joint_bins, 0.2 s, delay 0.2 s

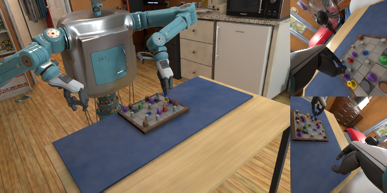R joints 64 69 -38 112 85 -73 -3, 512 -311 948, 0 0 -100, 79 62 0, 12, tips 15 28 124, 15 67 126, 7 43 74. L joints 110 30 -106 112 54 -65 80, 539 67 879, 0 0 -100, -97 24 0, 3, tips 15 -33 124, 16 -57 126, 6 -44 66. Torso joints 213. Base. Camera 1234 -482 1341, -74 47 -48, 58 81 -11

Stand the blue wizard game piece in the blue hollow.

128 128 128 128 128 128 128 33 128 128 128 128 128 128 128 128 128 119 106 127 111 122 127 135 1 128 128 128 128 128 128 128 128 128 128 128 128 128
